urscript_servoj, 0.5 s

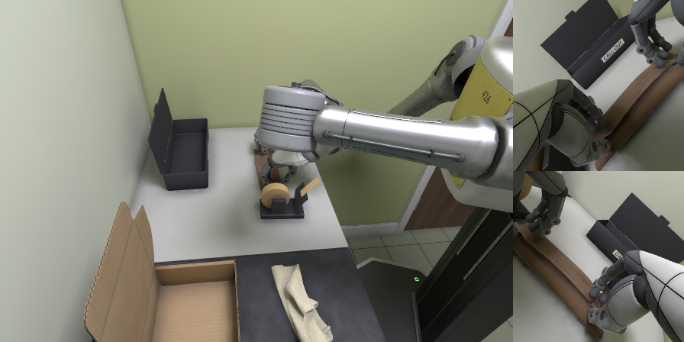R joints 17 25 -20 121 30 -77 3, 604 -173 833, 16 6 -99, 80 58 16, 16, tips 16 36 134, 26 67 136, 6 69 135, -12 68 132. L joints 92 23 -100 108 -138 87 -59, 541 -15 832, 16 7 -98, -98 -13 -17, 19, tips 16 -33 133, 25 -69 136, 6 -67 135, -11 -69 132. Torso joints 692. Base. Camera 420 674 1464, 20 -74 -65, -96 -27 1
servoj([0.3044, 0.4443, -0.3507, 2.1053, 0.5276, -1.3376, 0.0540]) # right
rq_move(216) # right
set_thumb([0.016, 0.036, 0.134]) # right
set_index([0.026, 0.067, 0.136]) # right
set_middle([0.006, 0.069, 0.135]) # right
set_ring([-0.012, 0.068, 0.132]) # right
servoj([1.5988, 0.3955, -1.7481, 1.8775, -2.4031, 1.5245, -1.0216]) # left
rq_move(208) # left
set_thumb([0.016, -0.033, 0.133]) # left
set_index([0.025, -0.069, 0.136]) # left
set_middle([0.006, -0.067, 0.135]) # left
set_ring([-0.011, -0.069, 0.132]) # left
set_torso([0.692])
set_base([0.000, 0.000, 0.0000])

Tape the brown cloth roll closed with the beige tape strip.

servoj([0.3696, 0.4653, -0.3227, 2.1657, 0.5995, -1.5163, 0.1172]) # right
rq_move(177) # right
set_thumb([0.014, 0.026, 0.134]) # right
set_index([0.025, 0.075, 0.135]) # right
set_middle([0.006, 0.075, 0.135]) # right
set_ring([-0.012, 0.075, 0.132]) # right
servoj([1.6390, 0.4537, -1.6803, 1.9169, -2.2850, 1.4913, -1.0678]) # left
rq_move(175) # left
set_thumb([0.014, -0.026, 0.134]) # left
set_index([0.025, -0.075, 0.135]) # left
set_middle([0.006, -0.075, 0.135]) # left
set_ring([-0.011, -0.075, 0.131]) # left
set_base([0.000, 0.000, -0.0001])
